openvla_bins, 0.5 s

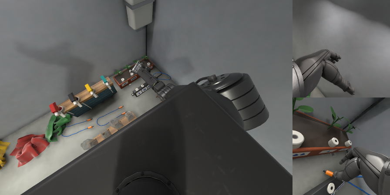R -4 -197 859, 17 48 86, 30 -86 42, 16, tips 13 20 104, 12 60 107, 6 37 62, -8 34 55, -18 33 50. L -446 -61 107, 3 -74 67, 100 6 1, 81, tips 13 10 103, 18 -89 104, 3 -89 105, -11 -90 102, -24 -88 86. Base. Head -34 66. Camera 783, 0 -41 -91

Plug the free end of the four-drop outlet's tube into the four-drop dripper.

131 131 133 126 128 130 51 128 128 128 128 128 128 128 128 128 128 128 128 128 128 128 128 128 128 128 128 128 255 128 128 128 128 128 128 128 128 128 128 128 128 128 128 128 128 128 128 128 128
